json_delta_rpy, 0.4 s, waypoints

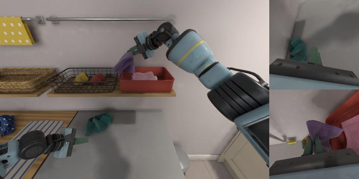R 723 20 509, 54 73 -42, 1 -50 -86, 10. L 477 254 119, 52 -51 -68, -79 0 -61, 0. Base. Head 0 30. Camera 145 0 614, 87 0 -50, 0 -100 0

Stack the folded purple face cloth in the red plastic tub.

{"right": {"position": {"x": 6.9, "y": 7.7, "z": -15.6}, "rotation": {"roll": -0.8, "pitch": -0.8, "yaw": -1.6}, "grip": 0.05}, "left": {"position": {"x": -0.1, "y": -0.1, "z": 0.0}}, "base": {"forward": -0.2, "left": -0.2, "turn_left": 0.0}, "head": {"pan": 0.0, "tilt": 0.2}}
